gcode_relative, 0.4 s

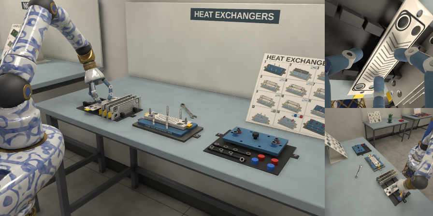R 540 -61 41, -15 -36 -92, -35 -85 39, 52, tips 0 -35 146, 29 17 147, -29 17 146. Base. Camera -675 -660 496, 91 23 -35, 24 -97 -1

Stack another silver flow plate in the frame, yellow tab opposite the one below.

G91 G1 X-5.3 Y-14.3 Z2.9 A15.2 B-6.5 C-1.2 S107.4
M100 (thumb) 0.0 -21.5 0.2
M100 (index) 19.5 11.5 0.2
M100 (middle) -19.6 11.5 0.3
